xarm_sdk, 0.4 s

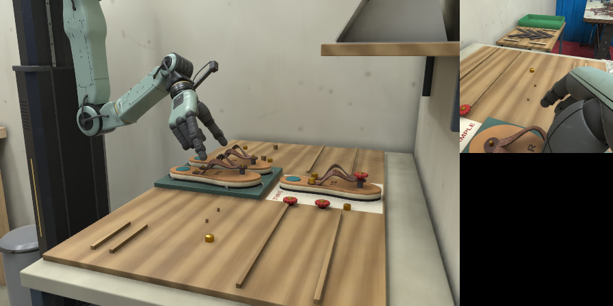R 561 15 112, 52 23 -82, 37 -93 -2, 82, tips 20 -13 147, 19 125 148, 8 52 89, -13 49 79. Base. Camera 1212 -689 343, -63 74 -25, 76 65 0
arm.set_servo_cartesian([561.2, 15.0, 111.9, -178.4, -34.8, 20.5])
arm.set_gripper_position(608)
arm.move_thumb(19.6, -12.9, 147.3)
arm.move_index(19.2, 124.8, 147.9)
arm.move_middle(8.2, 52.4, 89.5)
arm.move_ring(-13.3, 48.6, 79.3)
base.move(0.0, 0.0, 0.0)

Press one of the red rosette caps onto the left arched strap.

arm.set_servo_cartesian([566.1, 15.3, 111.7, -178.6, -34.3, 21.1])
arm.set_gripper_position(569)
arm.move_thumb(19.5, -10.2, 148.4)
arm.move_index(19.2, 114.8, 149.9)
arm.move_middle(8.2, 52.4, 89.6)
arm.move_ring(-13.3, 48.6, 79.0)
